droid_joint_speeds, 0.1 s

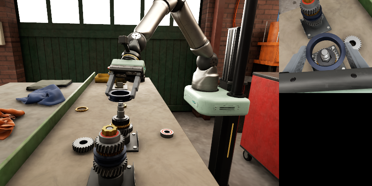R joints -15 35 29 98 46 14 102, 527 469 172, 26 69 -67, 94 -35 0, 72. Torso joints 526. Base. Camera 519 1034 328, -9 -96 -27, -100 9 2

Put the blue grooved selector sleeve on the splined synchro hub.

[-0.01, 0.01, 0.00, 0.00, 0.01, -0.02, 0.00, 0.44, 0.003, 0.000, 0.000, 0.00]
